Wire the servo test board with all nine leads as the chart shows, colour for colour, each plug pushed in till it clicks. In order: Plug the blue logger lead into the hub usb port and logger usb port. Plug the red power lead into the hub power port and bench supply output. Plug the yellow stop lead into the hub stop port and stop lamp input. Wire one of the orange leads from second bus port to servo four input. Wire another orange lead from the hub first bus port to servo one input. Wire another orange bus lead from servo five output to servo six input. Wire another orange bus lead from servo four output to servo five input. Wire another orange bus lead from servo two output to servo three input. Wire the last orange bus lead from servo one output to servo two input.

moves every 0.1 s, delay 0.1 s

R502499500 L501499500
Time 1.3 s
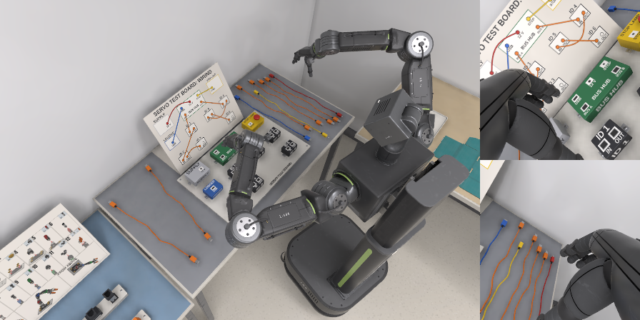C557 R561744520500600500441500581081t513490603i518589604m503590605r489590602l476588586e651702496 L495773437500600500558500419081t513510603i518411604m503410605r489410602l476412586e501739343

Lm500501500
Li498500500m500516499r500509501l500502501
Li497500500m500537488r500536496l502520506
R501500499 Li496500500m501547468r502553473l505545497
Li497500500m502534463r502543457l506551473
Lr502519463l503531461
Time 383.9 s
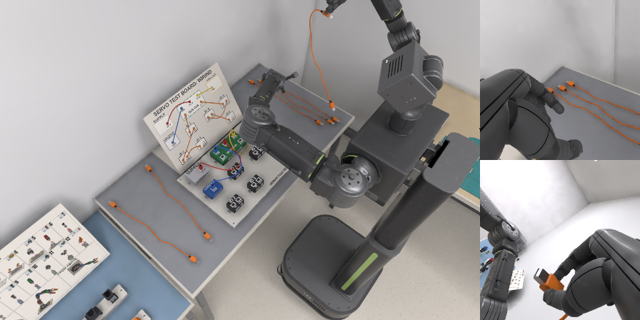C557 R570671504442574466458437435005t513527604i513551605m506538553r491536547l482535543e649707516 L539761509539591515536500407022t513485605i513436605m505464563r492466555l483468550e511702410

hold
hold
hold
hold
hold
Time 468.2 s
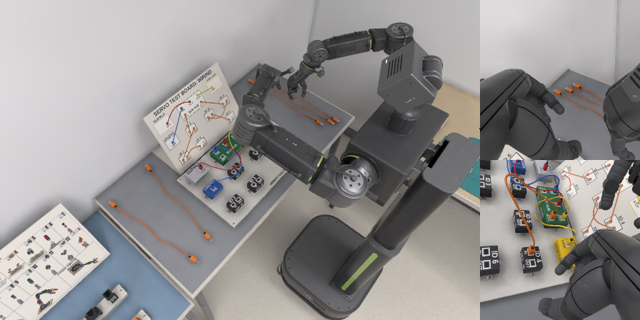C557 R559765502519597485403517486019t513517605i513562606m505537562r492534556l482533550e647709516 L534750503539591515536500407022t512485604i513437605m505464563r492466555l482467550e507693403

R564507517504476509500
R554521514505476508500
R541536511505476509500
R529553507505476508500e511509495
R519563504504476509500e497513500
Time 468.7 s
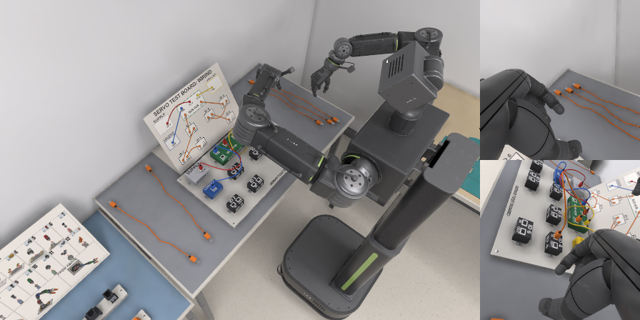C557 R583770509510599497411507455019t513517605i513562606m505537562r492534556l482533550e669710510 L534750503539591515536500407022t512485604i513437605m505464563r492466555l482467550e507693403

R514569503505476509500e489516503
R512569502505477509500
R511561501505480508500
R509550500504484506500
R506533500503490504500
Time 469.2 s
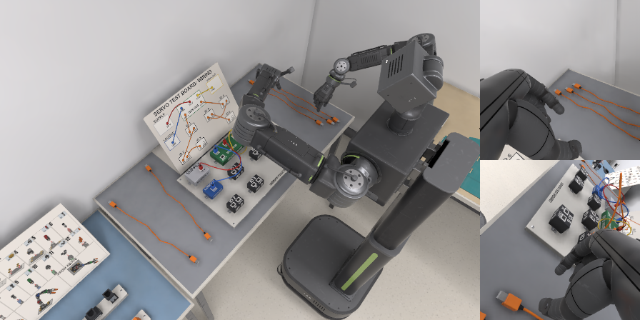C557 R589797511498600503429501429019t513517605i513562606m505537562r492534556l482533550e667717510 L534750503539591515536500407022t512485604i513437605m505464563r492466555l482467550e507693403

R503518499502494502500
hold
hold
hold
hold
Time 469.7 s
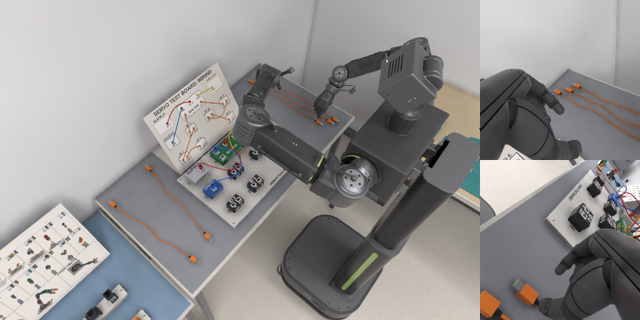C557 R590805511494600506436500423019t513517605i513562606m505537562r492534556l482533550e664720510 L534750503539591515536500407022t512485604i513437605m505464563r492466555l482467550e507693403

hold
hold
R499499498
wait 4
R500504499t500504499i500496499
R500510499500501500500t501509498i501491498m500500498r500500498l500500499
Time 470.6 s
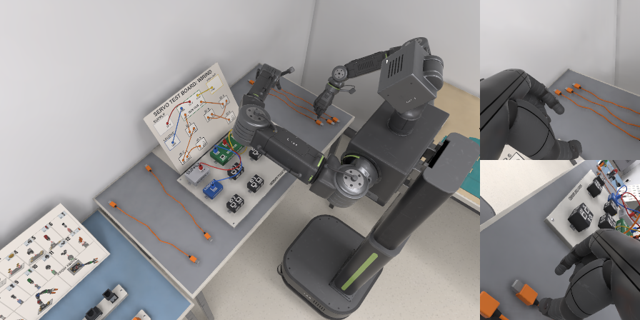C557 R590805511494600506436500423019t513517605i513562606m505537562r492534556l482533550e664720510 L534750503539591515536500407022t512485604i513437605m505464563r492466555l482467550e507693403

R500519499500502500500t500504499i500496499m500500499r500499500l501500500
R500526498t499498501i499502501m500500501
R500528498500502501500t499496501m500500501r500500501l500500501
R500526498t500497501
R500520499
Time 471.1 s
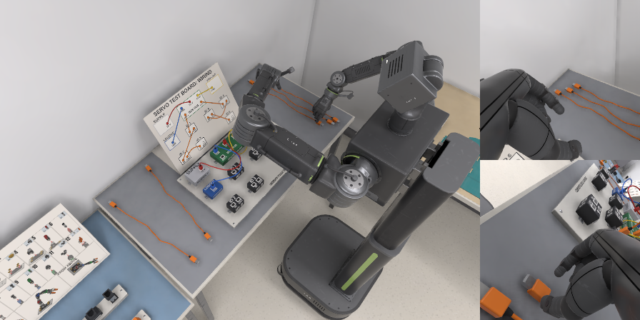C557 R590814511493600505435500424015t512520604i513559606m505537562r492533556l482533550e661724510 L534750503539591515536500407022t512485604i513437605m505464563r492466555l482467550e507693403

R500514499
R500507499501500500500
hold
R500500498
hold
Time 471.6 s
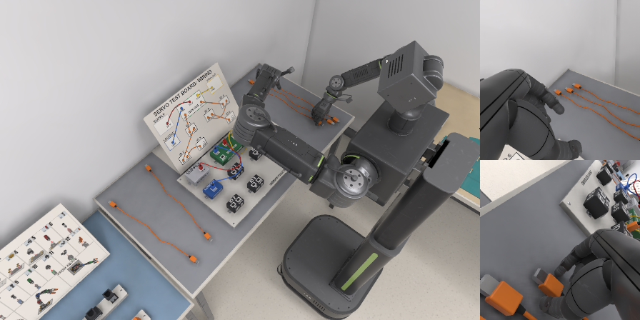C557 R589819511493600506434500425016t513519605i513560606m505537562r492534556l482533550e660728510 L534750503539591515536500407022t512485604i513437605m505464563r492466555l482467550e507693403

hold
hold
Rt500506500i500493500
hold
Rt500506500i501493500
Rt500505500i501493500
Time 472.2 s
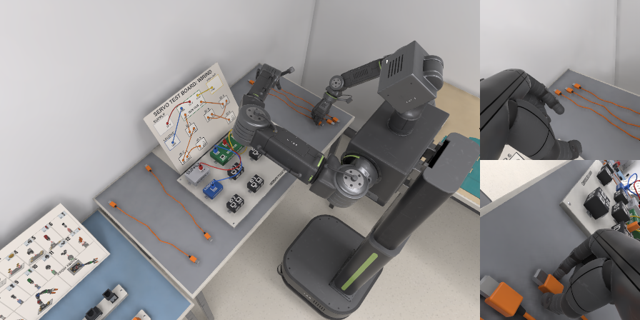C557 R589819511493600506434500425009t513524605i513554606m505537562r492534556l482533550e660728510 L534750503539591515536500407022t512485604i513437605m505464563r492466555l482467550e507693403

Rt500505500i501493500
Rt500505499i500494498l500500499
Rt501512496i502487495m500500498r500500498l500500498
Rt502519492i504481491m500500497l501500498
Rt502520492r500500497l501500498
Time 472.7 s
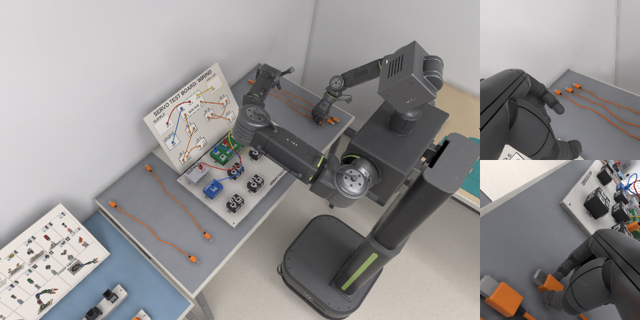C557 R589819511493600506434500425005t513526605i514550606m505537561r492534555l482533549e660728510 L534750503539591515536500407022t512485604i513437605m505464563r492466555l482467550e507693403

Rt502521492i501480491m500500497l501500498
Rt505520493i495480491r500500498
Rt509519494i497480491m500500497r500500498l500500498
Rt510519493i501480491r500500498
hold
